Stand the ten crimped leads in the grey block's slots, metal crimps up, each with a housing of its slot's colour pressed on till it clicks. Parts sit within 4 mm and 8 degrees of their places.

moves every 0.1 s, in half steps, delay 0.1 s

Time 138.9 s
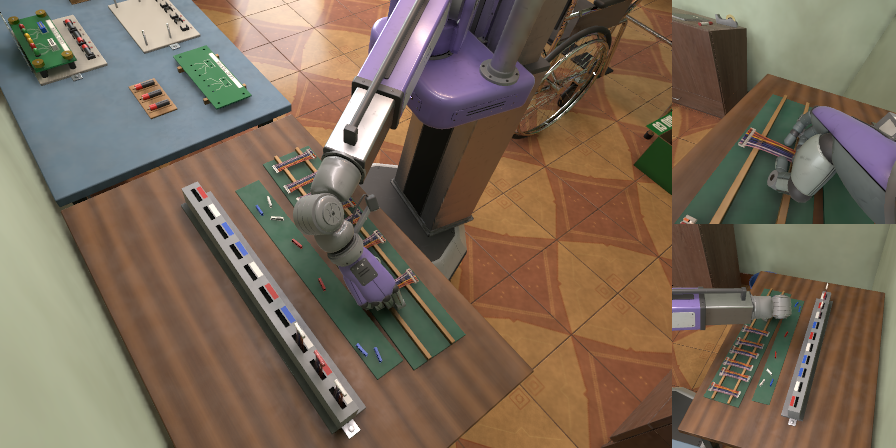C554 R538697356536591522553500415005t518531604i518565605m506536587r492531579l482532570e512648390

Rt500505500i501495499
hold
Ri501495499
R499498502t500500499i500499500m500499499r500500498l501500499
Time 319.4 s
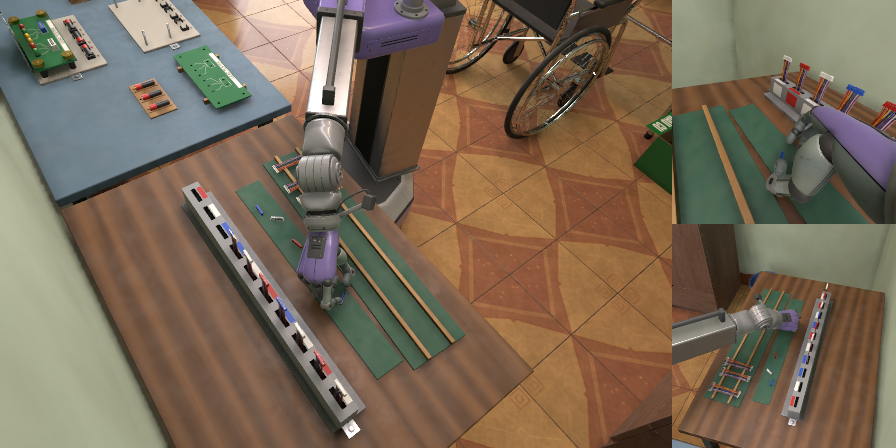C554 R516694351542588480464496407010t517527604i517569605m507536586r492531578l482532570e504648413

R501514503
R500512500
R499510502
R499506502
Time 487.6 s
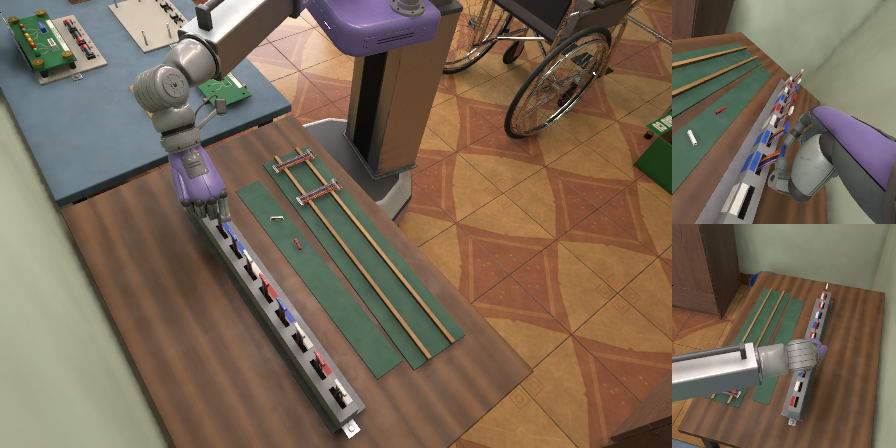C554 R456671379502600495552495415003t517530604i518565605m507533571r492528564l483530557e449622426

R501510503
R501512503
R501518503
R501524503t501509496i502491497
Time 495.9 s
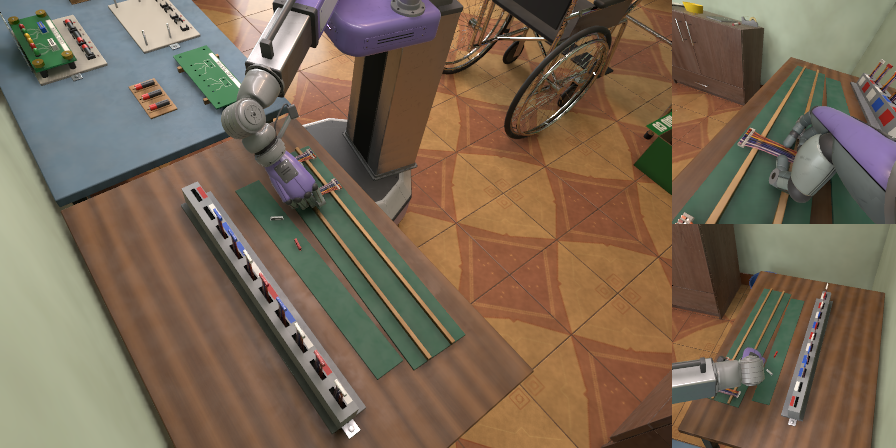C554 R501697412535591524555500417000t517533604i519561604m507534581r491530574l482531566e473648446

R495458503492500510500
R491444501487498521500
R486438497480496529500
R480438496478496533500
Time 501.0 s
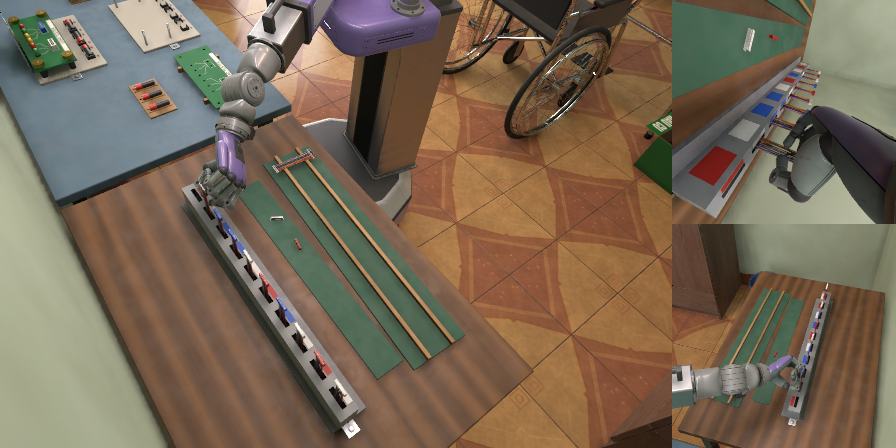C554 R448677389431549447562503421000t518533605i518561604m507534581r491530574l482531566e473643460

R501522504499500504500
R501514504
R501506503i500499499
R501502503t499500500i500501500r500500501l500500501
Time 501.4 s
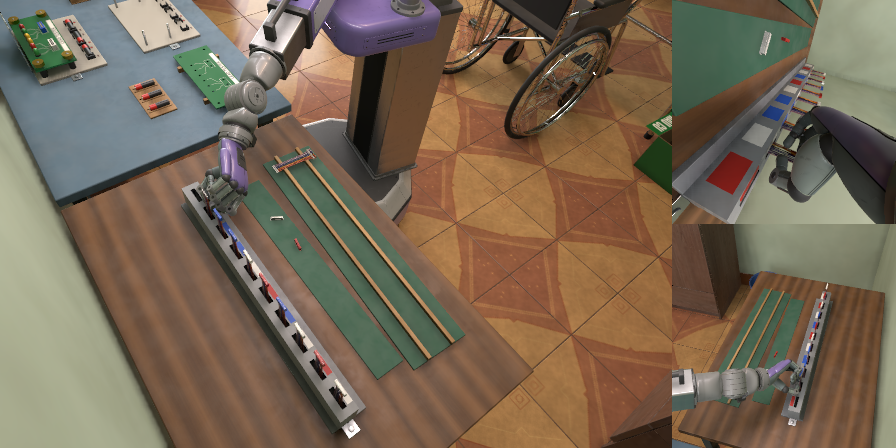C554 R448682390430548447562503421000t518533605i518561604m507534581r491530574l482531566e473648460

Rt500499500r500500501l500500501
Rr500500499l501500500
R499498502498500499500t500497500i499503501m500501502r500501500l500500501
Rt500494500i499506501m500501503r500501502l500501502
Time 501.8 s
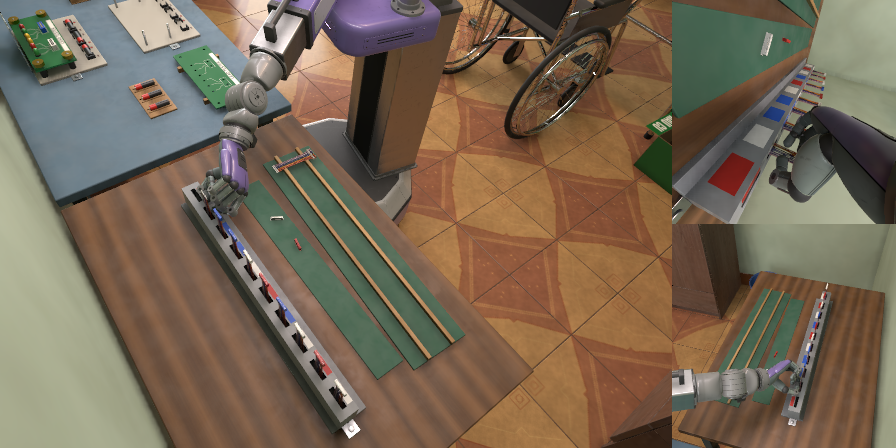C554 R448682390430548447562504421001t517532605i518562604m507534581r491530574l482531566e474648460

Ri499506501m500501503
Rm500501503r500500502l500501502
Rm500501503l500501502
Rr500500501
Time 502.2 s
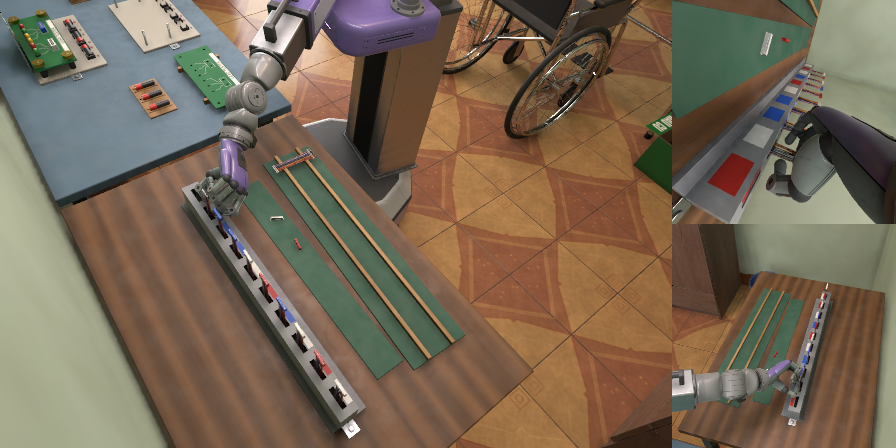C554 R448682390430548447562503421010t517527604i517568606m507535585r491531577l482532569e474648460

hold
Rl501500501
hold
hold
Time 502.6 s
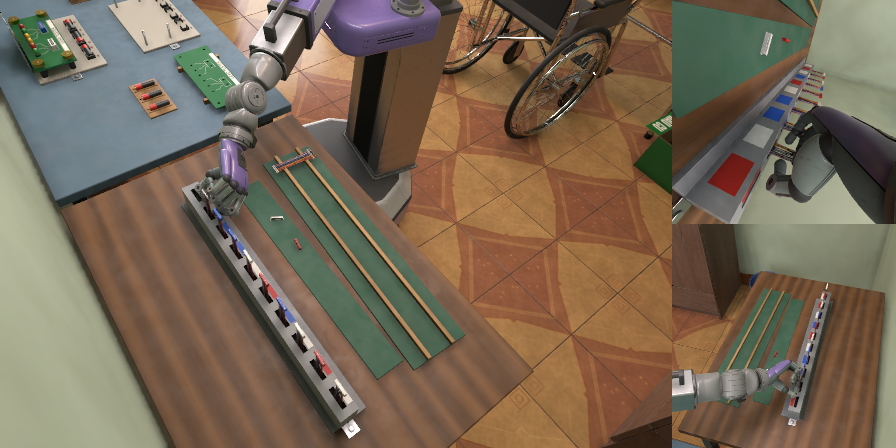C554 R448682390430548447562503421010t517527604i517568606m507536587r491531578l482533570e474648460

R510494508
R520492515500498500500
R527490522504494495500
R528490522510488489500
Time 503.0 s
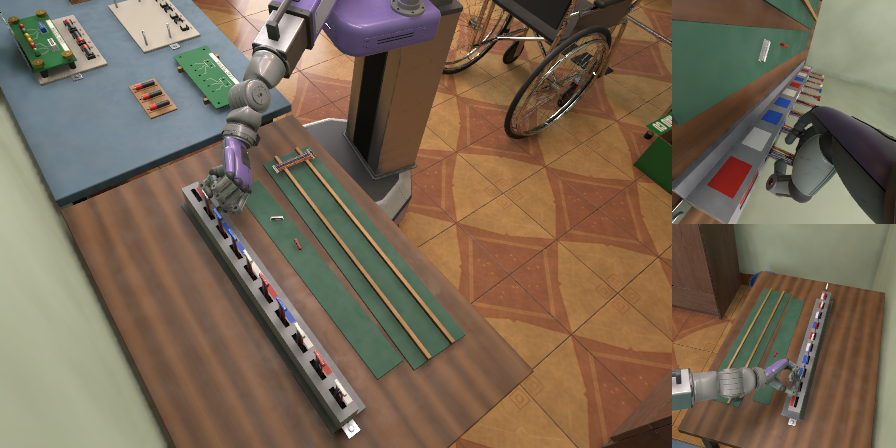C554 R450681391430548446562503422010t517527604i517568606m507536587r491531578l482532570e475648461

R527490520514480484500
R530490516517476480500
R531492515520474479500
R532496513522472478500
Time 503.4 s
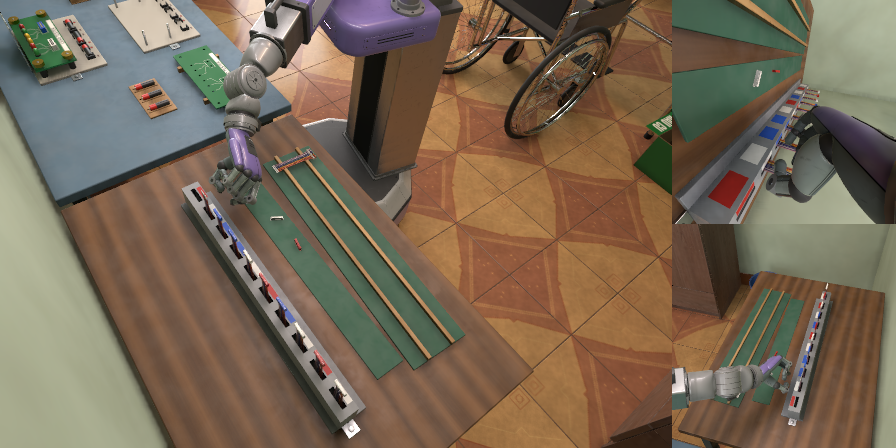C554 R457680394443560443572503431010t517527604i517568606m507536587r491531578l482532570e474643464

R530498510524472479500
R532502506523472480500
R532502504525472481500
R532506504525472483500
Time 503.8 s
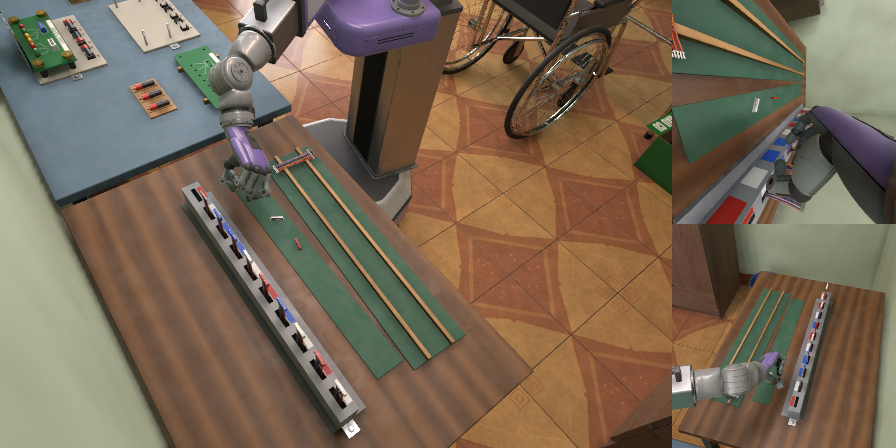C554 R464681396462575445584502446010t517527604i517568606m507536587r491531578l482532570e469637460

R532508504527474484500
R533508503527474484500
R532510500528474484500
R530512499528472486500
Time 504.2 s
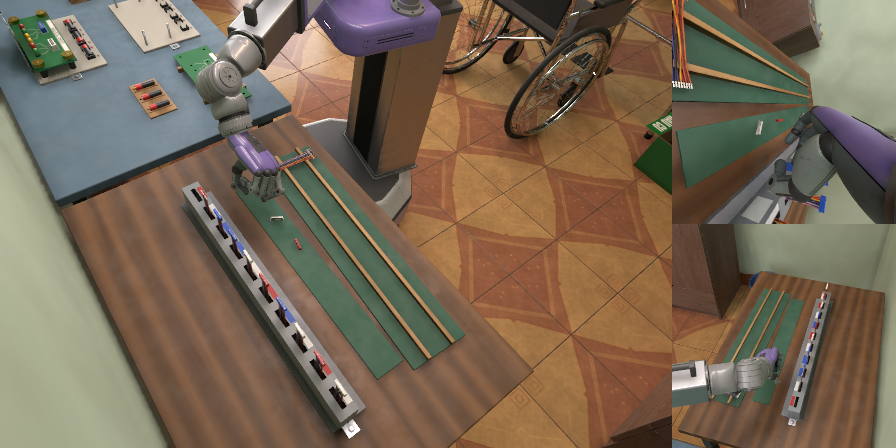C554 R470683397478585453591501459010t517527604i517568606m507536587r491531578l482532570e465635452

R528514499529474489500
R526514498529474489500
R522516497529474489500
R520516496530474491500
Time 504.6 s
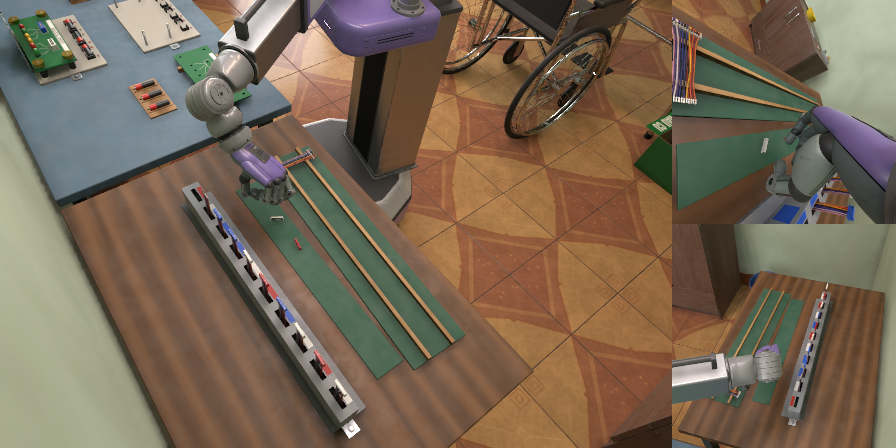C554 R477686397494595469598499478010t517527604i517568606m507536587r491531578l482532570e462635440

R518518496530474491500
R515518494532474494500
R510518495532474494500
R506516496528476497500
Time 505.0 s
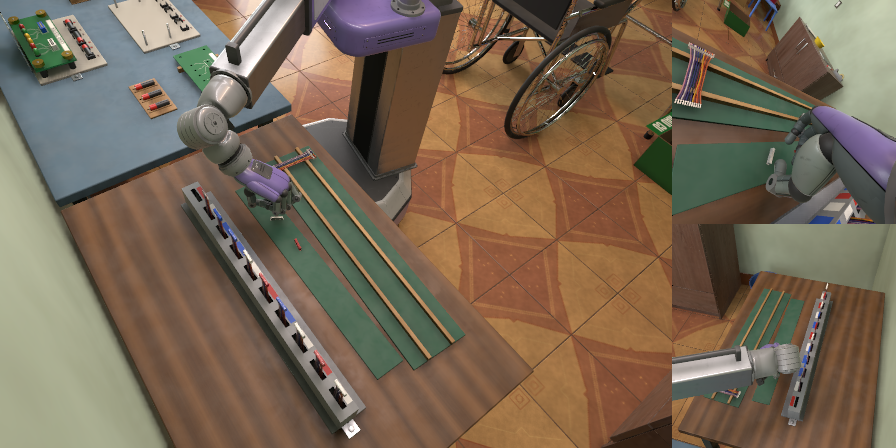C554 R480690397503599489600497495010t517527604i517568606m507536587r491531578l482532570e460638425

R503510499520484498500
R502504501
hold
hold
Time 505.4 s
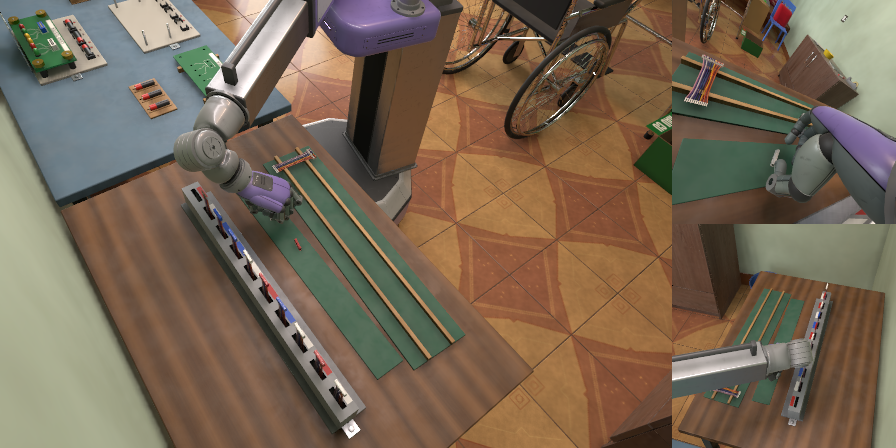C554 R481692396504600500600496504010t517527604i517568606m507536587r491531578l482532570e460640415

hold
hold
hold
hold
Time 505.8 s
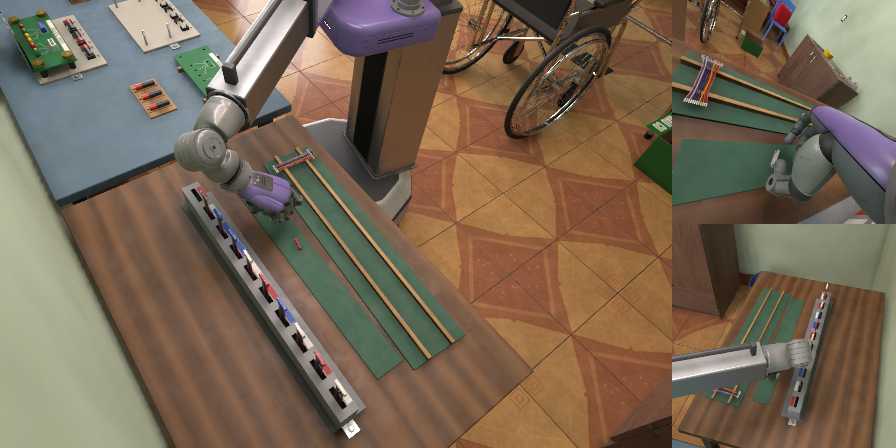C554 R481693396504600500600496504010t517527604i517568606m507536587r491531578l482532570e460641415

hold
R499508502500502500500
R499520502500506500500
R499526502
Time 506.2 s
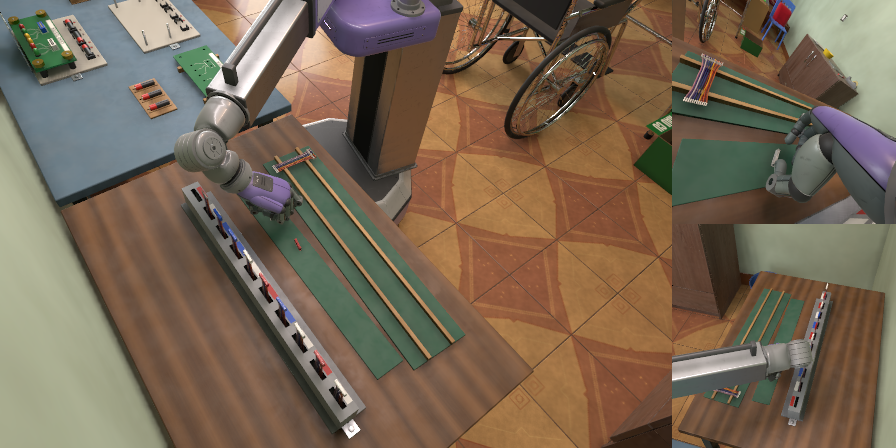C554 R481694396504600500600496503010t517527604i517568606m507536587r491531578l482532570e460641415

R501522503
R501514503
R499506502
hold
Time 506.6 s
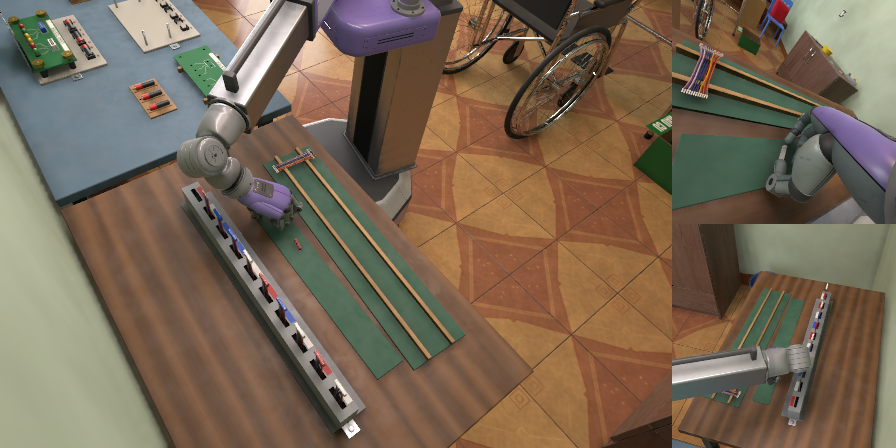C554 R481698396504600500600496502010t517527604i517568606m507536587r491531578l482532570e460645416

R499498502
Rt500504499i501496499
Rt500502499i500498499
Rt500504499i500496499m500499497r500499497l501499498
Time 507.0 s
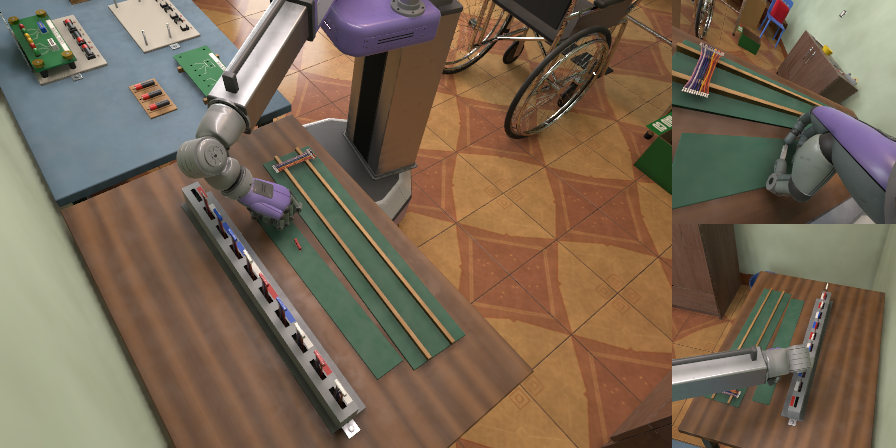C554 R481698396504600500600496502008t517528604i518566605m507536587r491531578l482532570e460645416

Rt500502500i500498500m500501500r499500500l500500501
Rt500499500i500499500
Rt500501499i500498499m500500499r500500498l501500499
Rt501503499i501496499m500498496r501499496l502499496
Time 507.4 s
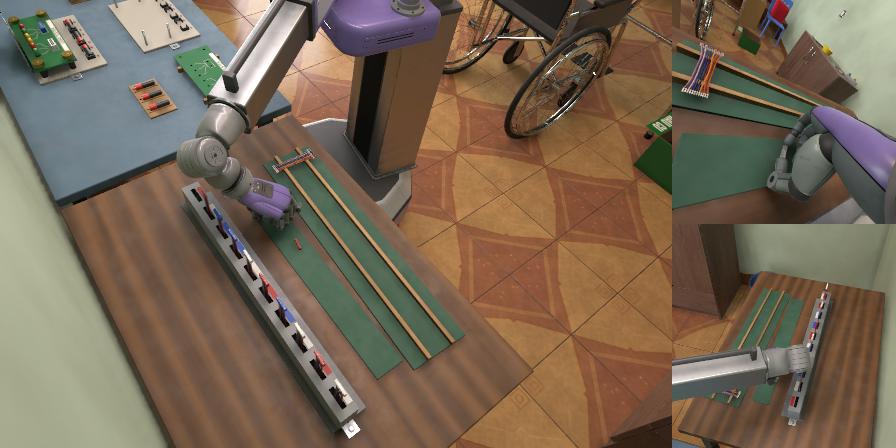C554 R481698396504600500600496502006t517529604i518565605m507536586r491531578l481532570e460645416

R499496502t500503499r501499496
Rm500498496r500499496l501499496
Rm500498496r500499496l501500497
Ri500496498m500499496r500499496l501500497
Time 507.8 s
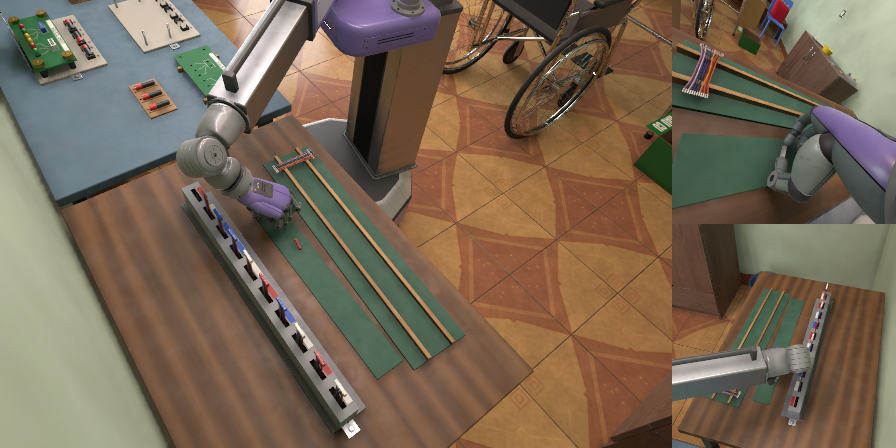C554 R481698396504600500600496502004t518530604i518565605m507534581r492530574l483531565e460645416

Rm500499496r500499496l501500498
hold
hold
Rm500500498r500500497
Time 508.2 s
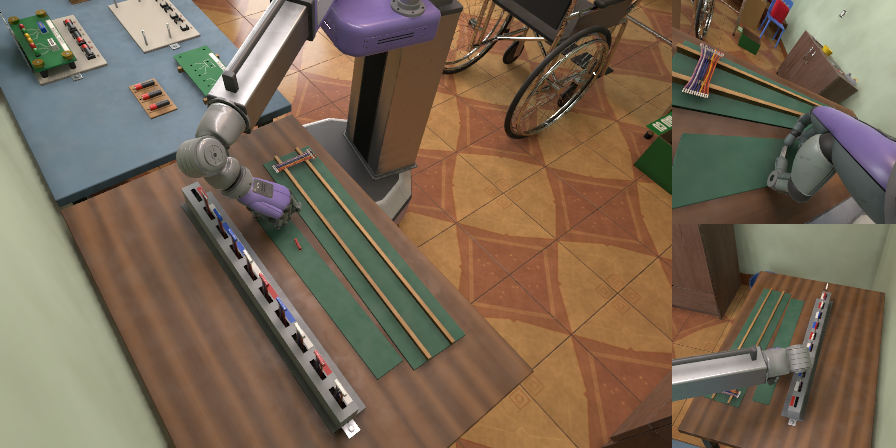C554 R481698396504600500600496502003t518530604i518565605m507533577r492529570l483531562e460645416

R501496503t500505498i501494497l500500499
R501492503t500506497i501492496m500500497r500500496l501500498
R499480502498502499500m500500496r500500496l501500498
R497466501496506499500t500507497i502491496r500500496l501500498
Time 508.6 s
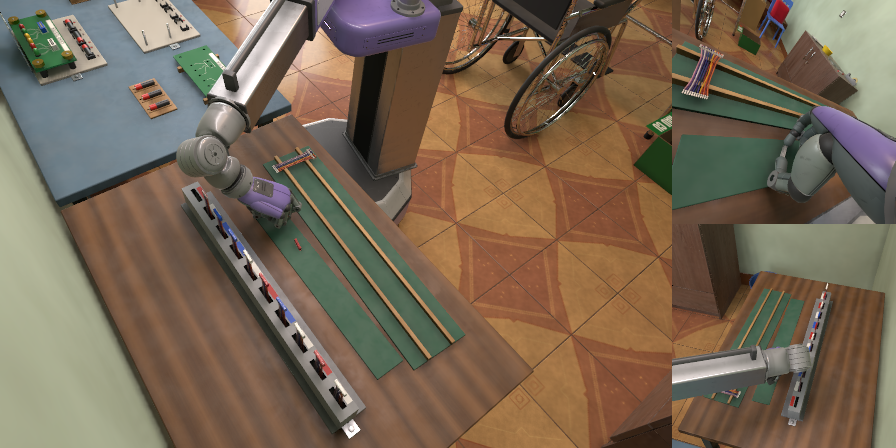C554 R481697396504600500600496502003t518530604i518565605m507533574r492529568l483531560e460645416

R493450502494516500500m500500497l500500498
R486438504490526499500
R478430503487534500500i501492496r499500497
R472432503485538501500
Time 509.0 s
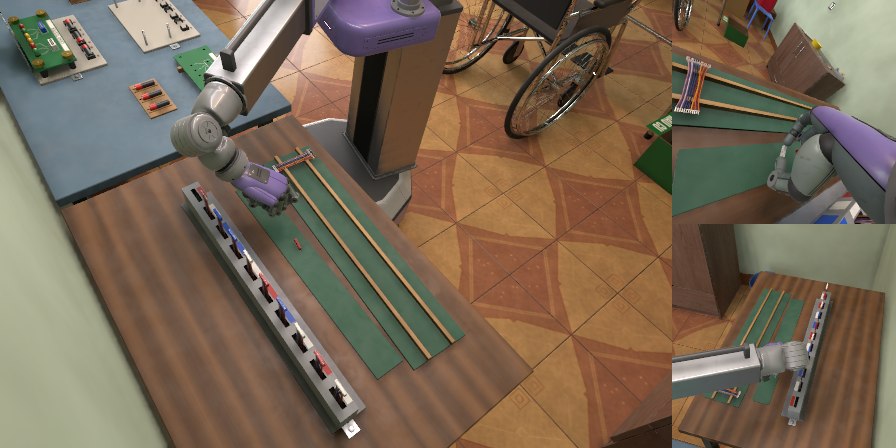C554 R479687396505600495599495490003t518530604i519564605m507533571r492529565l483530557e459637420

R466436501485538501500t500506497i501493496m500500499
R460442501482538503500
R456448500484538503500
R452454499484538505500
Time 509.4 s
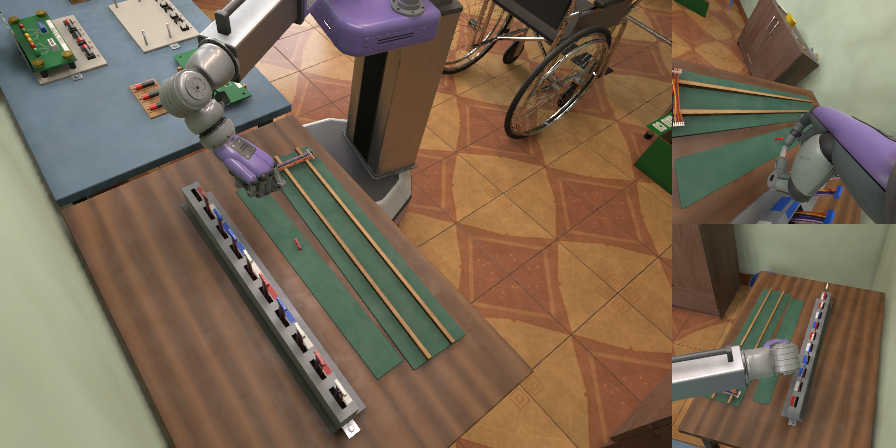C554 R472676396500599484594494466003t518530604i518565605m507533570r492529564l483530557e455627432

R450460498485538506500
R449466496485538508500
R449474496485538508500
R451478494484538509500
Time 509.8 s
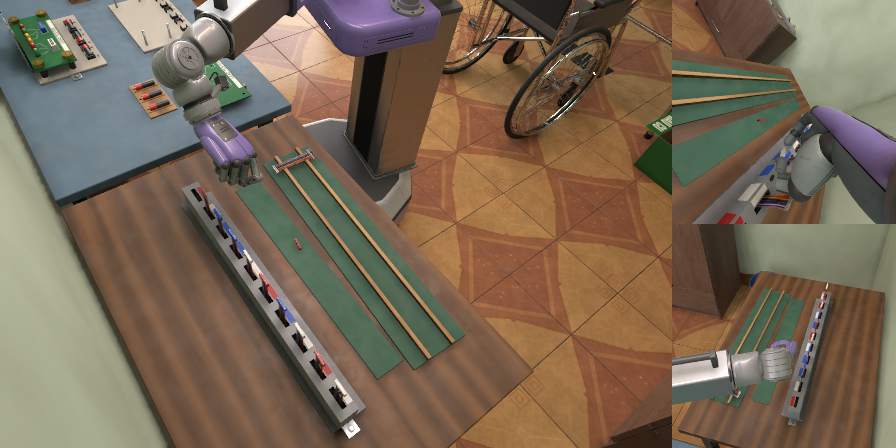C554 R462669394492597476582493443003t518530604i518565605m507533570r492529564l483530557e453622441

R456486492486538510500
R461492491488538511500
R465498490488536511500
R472504490490534511500
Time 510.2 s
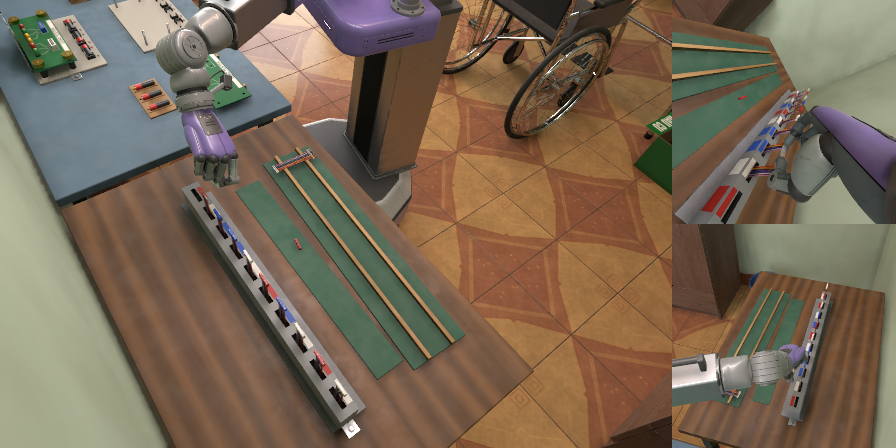C554 R453666392480594471566492425003t518530604i518565605m507533570r492529564l483530557e454620447

R482506492492526510500
hold
hold
hold
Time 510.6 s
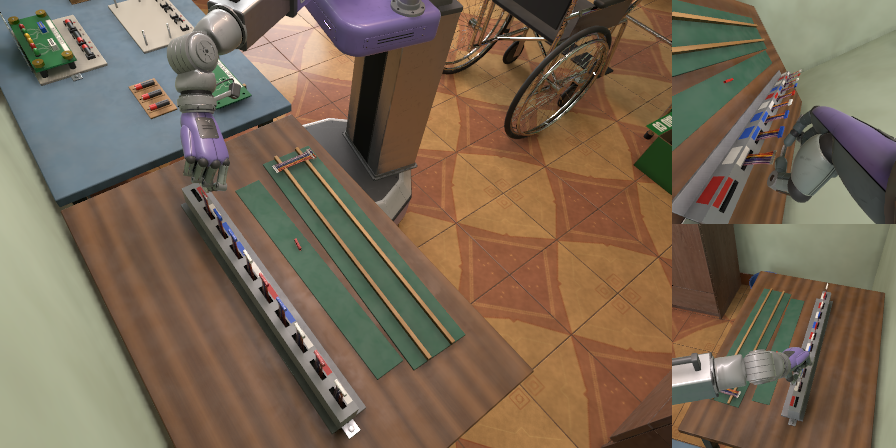C554 R450667391471591471555491417003t518530604i518565605m507533570r492529564l483530557e457622449

hold
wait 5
R501506503492500512500
R503514505484500524500
R503520505477500532500
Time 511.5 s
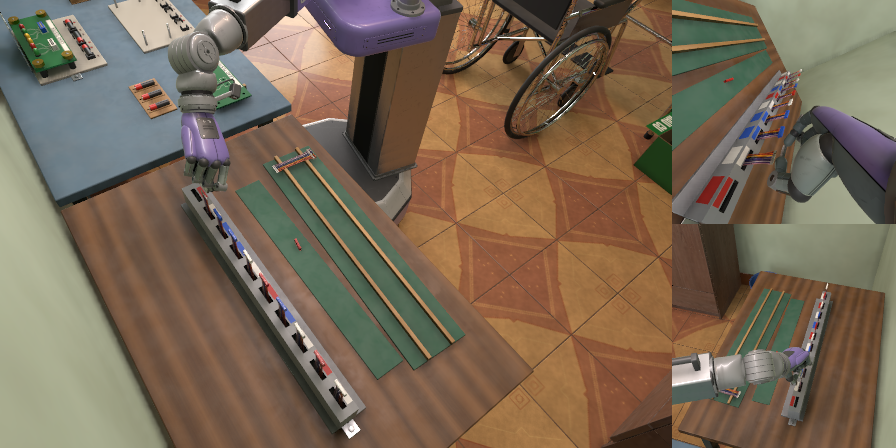C554 R450668391469590470555491417003t518530604i518565605m507533570r492529564l483530557e458623450

R501516504477500530500
R499510502485500520500
R497504501492500510500
hold
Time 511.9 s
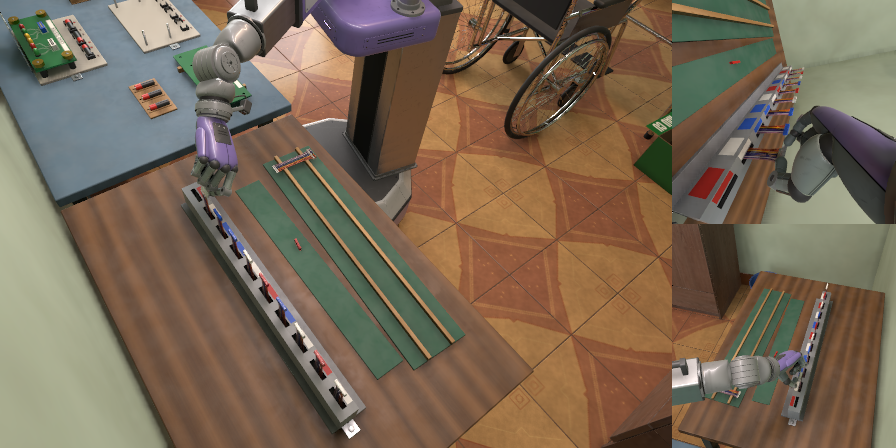C554 R449671391453578459557491418003t518530604i518564605m507533570r492529564l483530557e465630456

R498500499
R498498499
hold
R500498500
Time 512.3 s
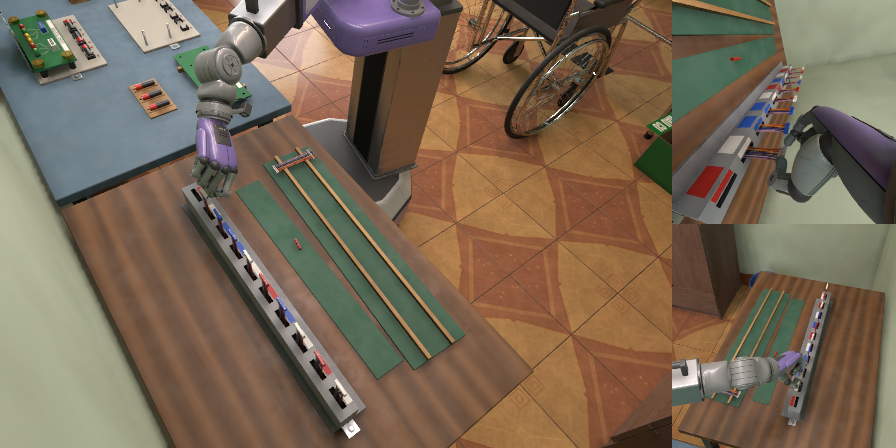C554 R449671390452577458557491418003t518530604i518564605m507533570r492529564l483530557e465631456

hold
hold
hold
R499498504
hold
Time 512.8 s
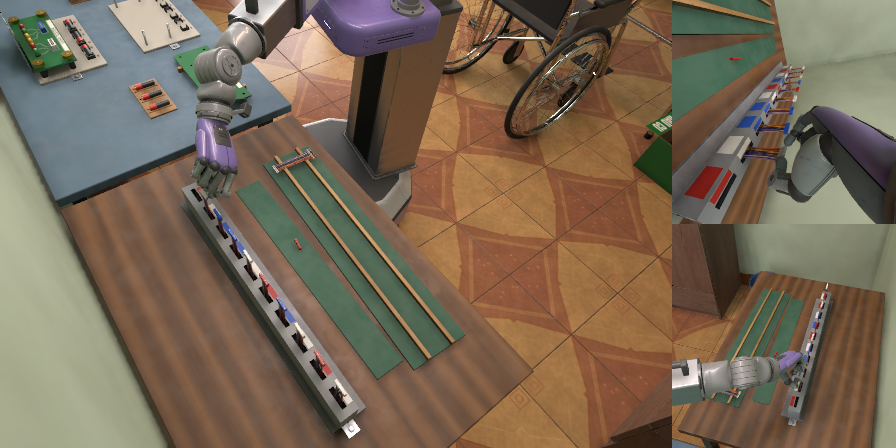C554 R449671390452577458557491418003t518530604i518564605m507533570r492529564l483530557e465631455

hold
hold
R500498500
hold
R503496499
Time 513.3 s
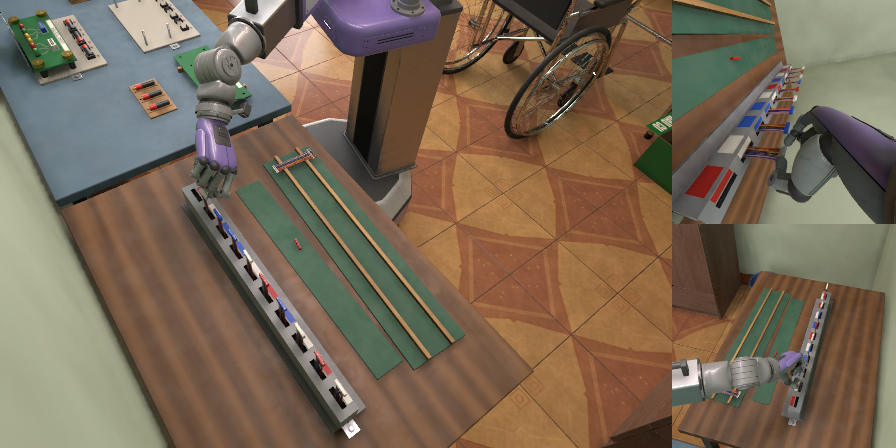C554 R449671390452577458557491418003t518530604i518564605m507533570r492529564l483530557e465631455

hold
hold
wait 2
R499498502503500497500
R497498501507500492500
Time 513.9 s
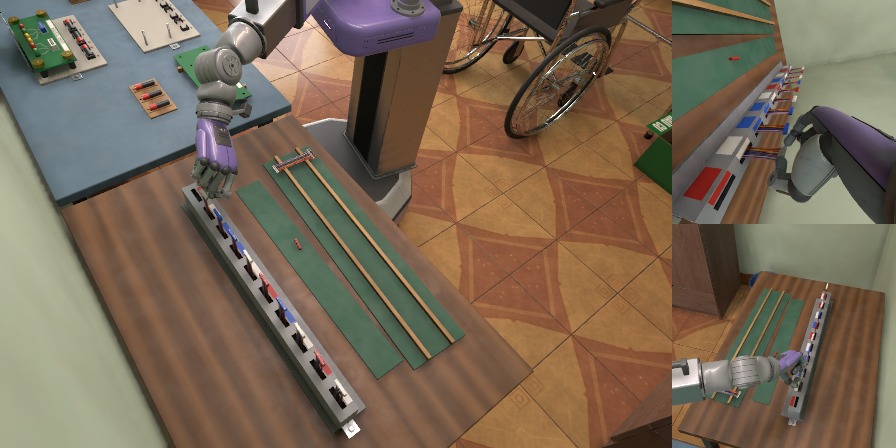C554 R449671390452577458557491418003t518530604i518564605m507533570r492529564l483530557e465631455

R496498501509500486500
R495496503510500484500
R497496503512500483500
R497494501515500482500
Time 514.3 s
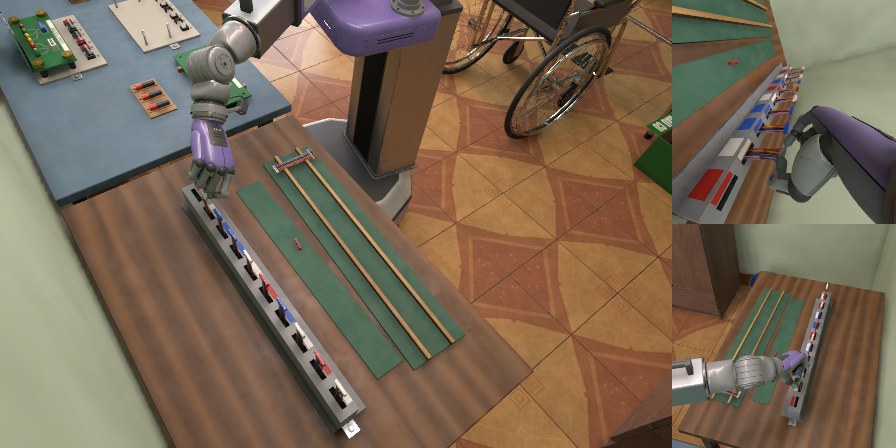C554 R449671390457582461556491418003t518530604i518565605m507533570r492529564l483530557e462629453

R496496501515500480500
R496496501515500480500
R497498501515500480500
R498496499516500478500
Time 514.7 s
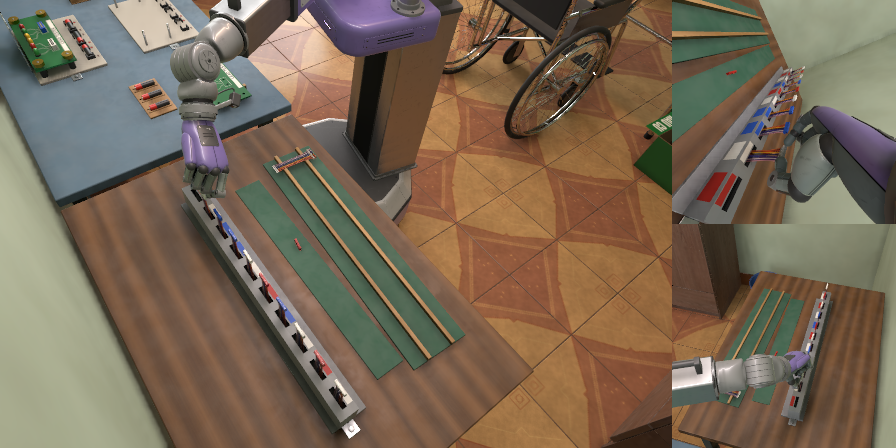C554 R448671390469590470555492417003t518530604i518564605m507533570r492529564l483530557e457626449

R496496499516500478500
R496496499516500478500
R496498499516500476500
R498498499516500476500
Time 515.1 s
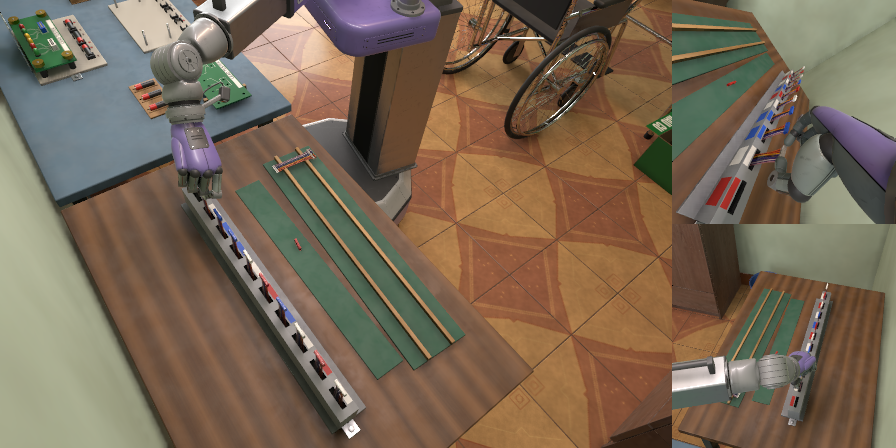C554 R448671390482596480554493416003t518530604i518564605m507533570r492529564l483530557e451623443

R498498499516500476500
R497496501518500479500
R497498501516500478500
R497498501515500482500
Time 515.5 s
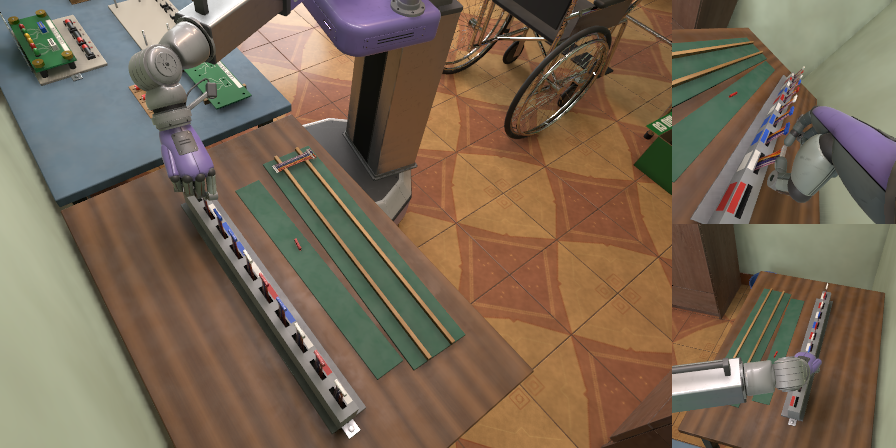C554 R448671390498600492553494415003t518530604i518564605m507533570r492529564l483530557e444622438

R499498502508500488500
R499496502504500495500
hold
hold
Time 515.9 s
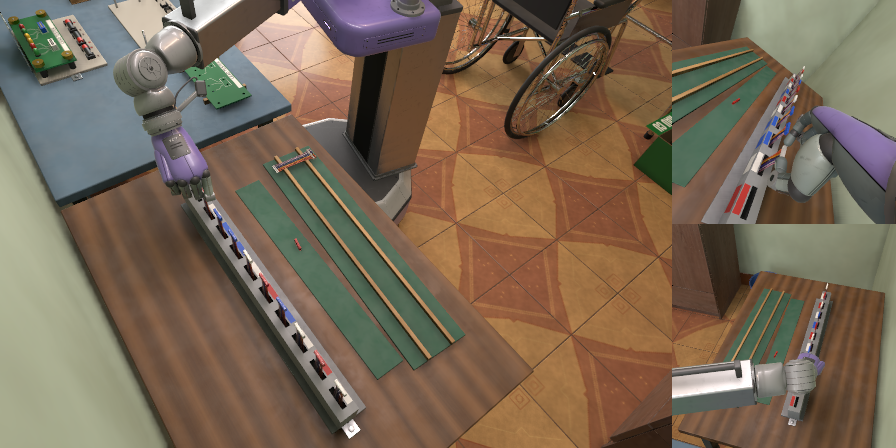C554 R448671390507600498553495415003t518530604i518564605m507533570r492529564l483530557e440622435

hold
R501500503
hold
R501500503
hold
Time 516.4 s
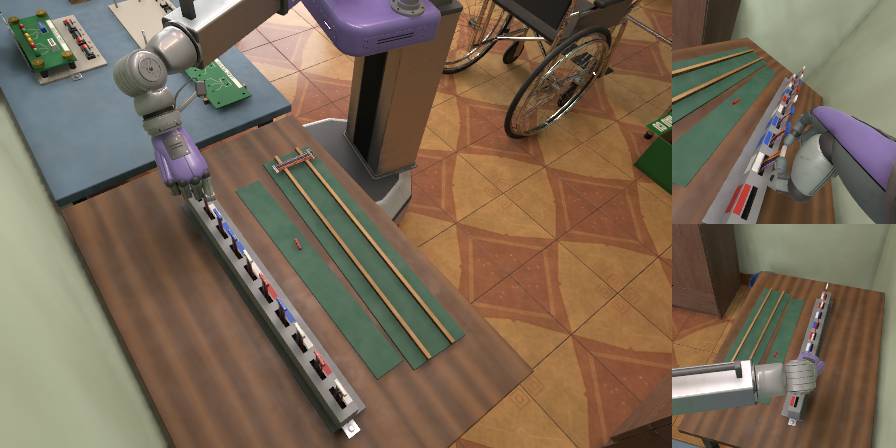C554 R448671390507600498553495415003t518530604i518564605m507533570r492529564l483530557e440623435

R501498503
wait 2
R501500503
R501504503
R501510503
R499512502
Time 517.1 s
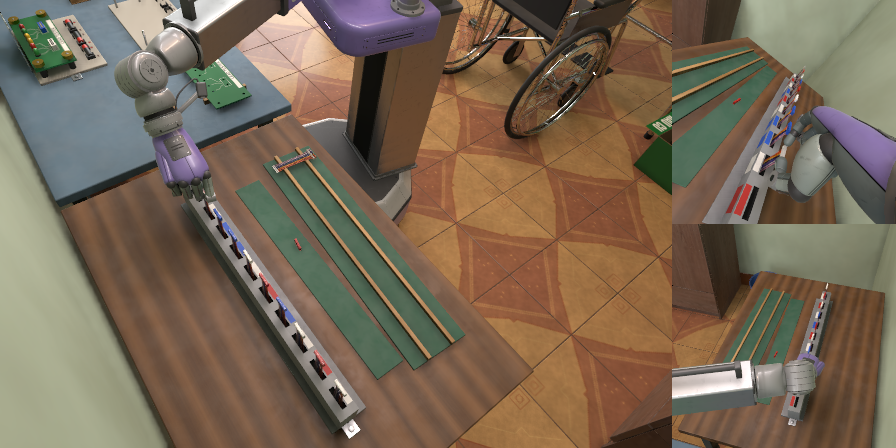C554 R449672390507600498553495415003t518530604i518565605m507533570r492529564l483530557e440623435

R499516502t499507497
R499520502t499509496i501491496
Rt500511495i502488496
Rt502514493i503486494
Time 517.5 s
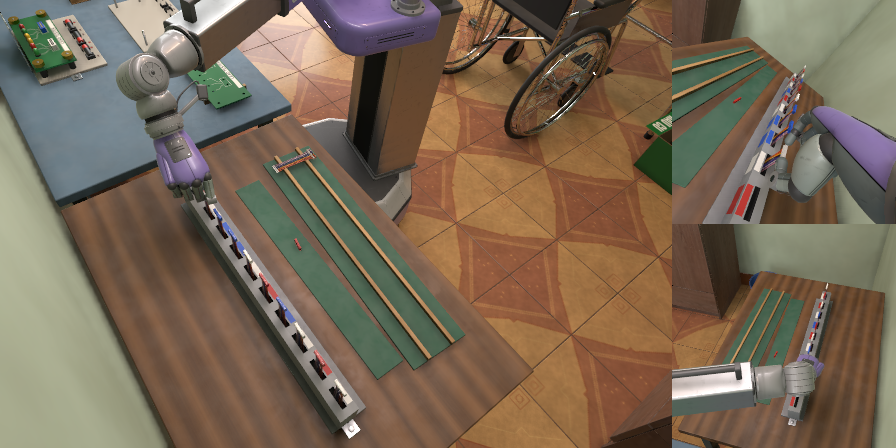C554 R449673390507600498552494415004t517530604i518565603m507533570r492529564l483530557e440625435

R499508502t502517492i503484493
R499500502i502483493
R499492502t501518491
R499486502t501517491i501484492
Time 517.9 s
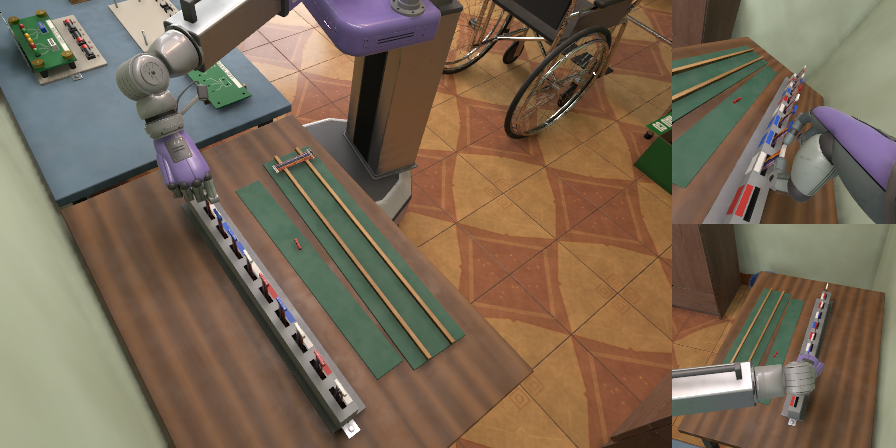C554 R449673390507600498552495415004t518529605i521564604m507533570r492529564l483530557e440624435

R499480504t500515492i500486493
R499476504t500512493i500488493
R499482502t500510495i501490495
R499490502t500508496i501492496
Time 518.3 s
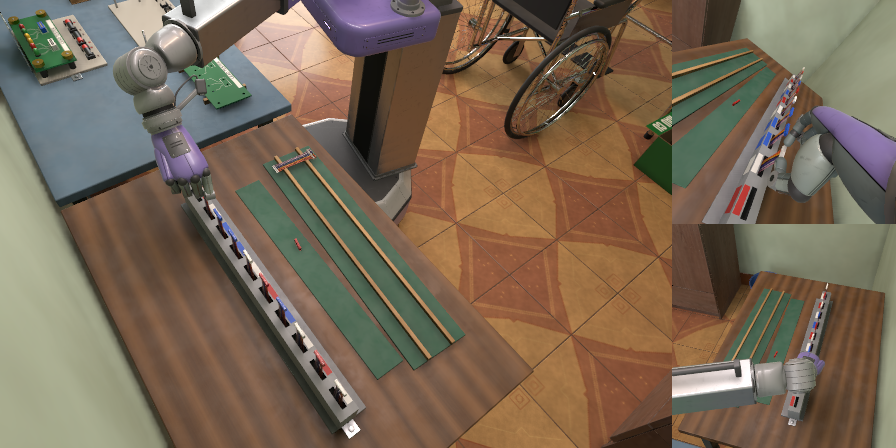C554 R449670390507600498553495415003t518530605i518564605m507533570r492529564l483530557e440622435

Rt500507496i501493496
Rt500506497
Rt500505497i501494497
R501498503
R501506503m500500501
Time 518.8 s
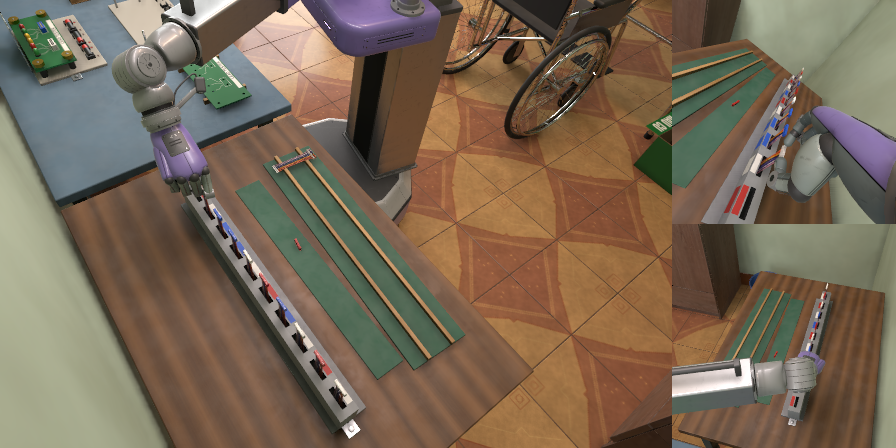C554 R448669390507600498553495415003t518530605i518564605m507533570r492529564l483530557e440621435

R501514503r500501499l501500501
R501516503t499505498
R501512503t499504498i501495497
Rt500501499i500498499r500500499
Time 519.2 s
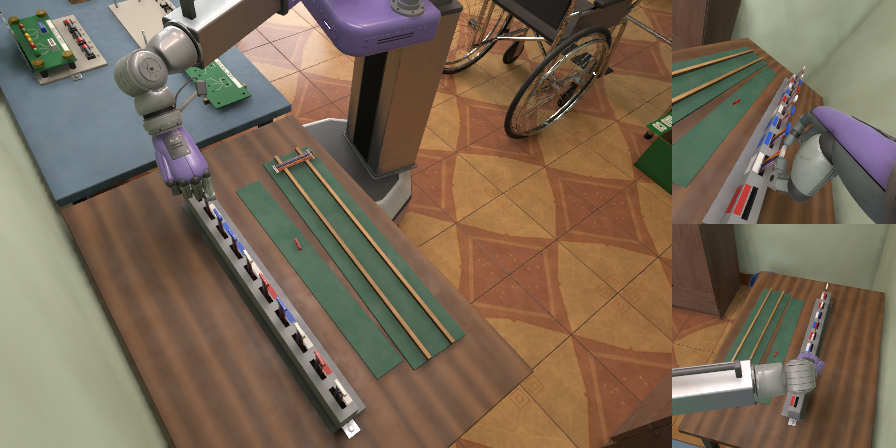C554 R449672390507600498553495415003t518530605i518564605m507533571r492529564l483530557e440623435

Rt501500500i500501500r500499500l499500500
Rt501499500l499500500
Rt500498500i500501500l501500500
Rt500498500i500502500l501500500
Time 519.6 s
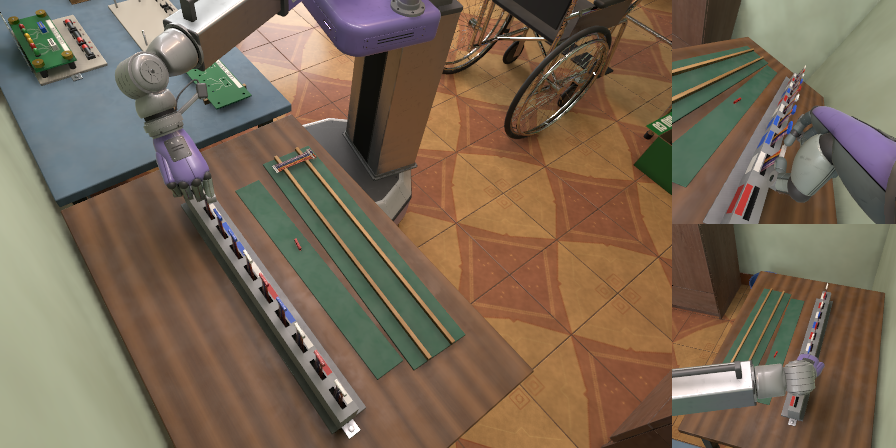C554 R449673390507600498553495415004t518530605i518565605m507533571r492529564l482530557e440624435

Rt500498500i500503501
Rl500500501
Rm500501508r500500504l500500502
Rm500502509r499502509l500501508
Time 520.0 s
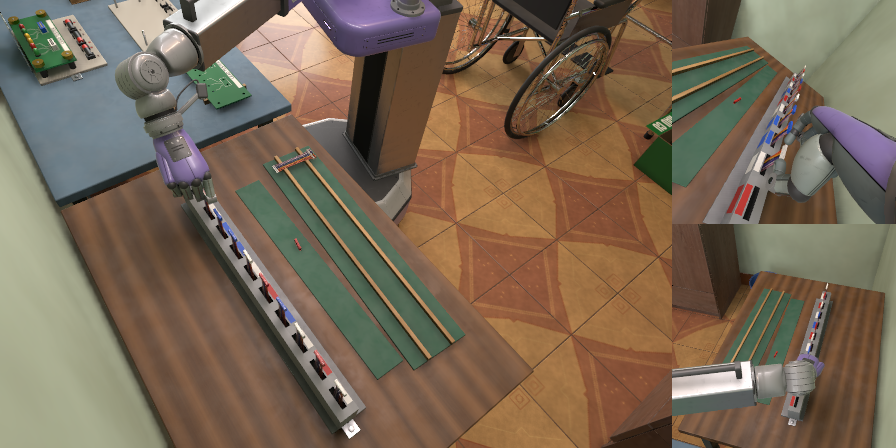C554 R449673390507600498553495415007t518527605i518567605m507533571r492528564l482530557e440624435

Rt499501499m499502509r499501507l500501506
Rm499502508r499502508l500501509
Rm499502507r500502504l500501506
Rm500501503r500501503l500501505
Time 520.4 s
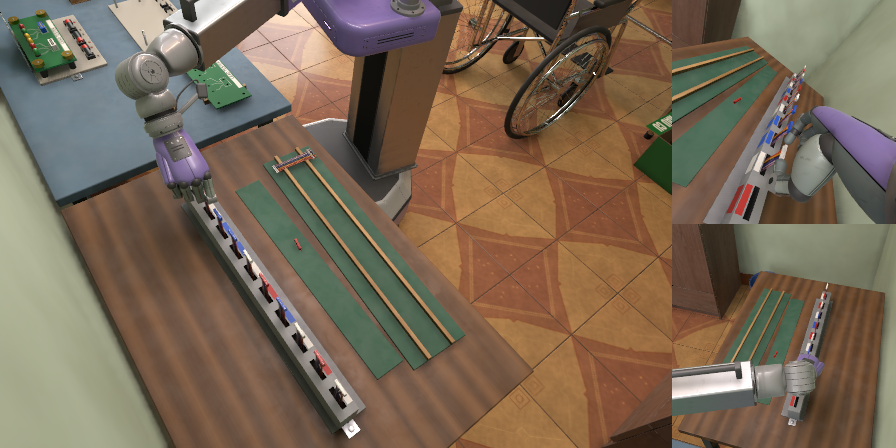C554 R449673390507600498553495415009t518527604i518568606m506535582r491530574l482531565e440624435

R499494502m500501502r500501502
R499484502l500501502
R506478508501500498500t500503500i500497499
R519478519504500495500t500502500m500500499r500499499l501500500
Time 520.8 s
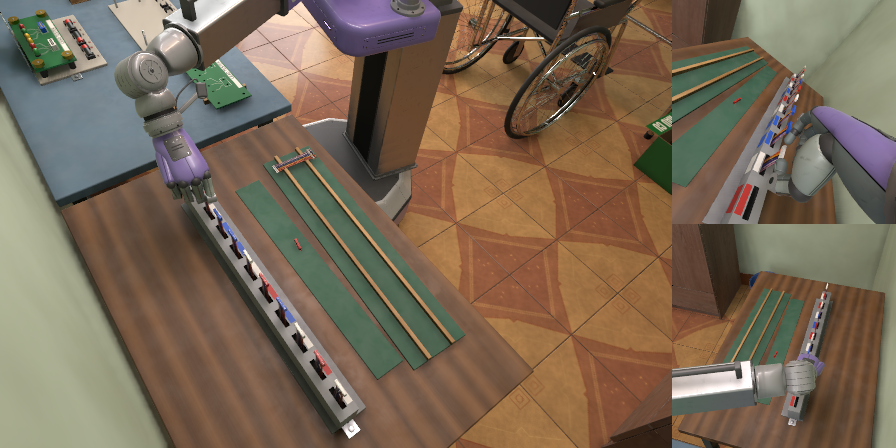C554 R448672390507600498553495415009t517528604i518568606m506536586r491531578l482532569e440623435

R534486537507500492500t500501500i500499499m500500501r500499500l500500501
R548496552508500490500i500499500m500500501l500500501
R557506568510498489500i500498499m500499499r500500498l501500499
R566518579511498487500i499500500m500500501r500500499l500500501
